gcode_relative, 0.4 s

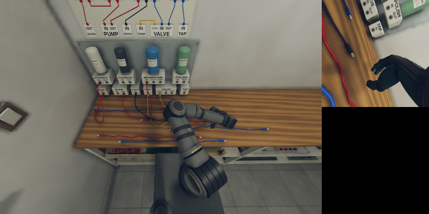R 453 -224 889, 27 -33 -90, 95 24 20, 26, tips 12 20 104, 20 59 105, 6 58 105. Base. Head 0 52. Camera 15 159 1537, 61 0 -79, 0 -100 0

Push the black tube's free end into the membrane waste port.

G91 G1 X17.2 Y66.8 Z-16.9 A0.0 B0.0 C0.0 S25.8
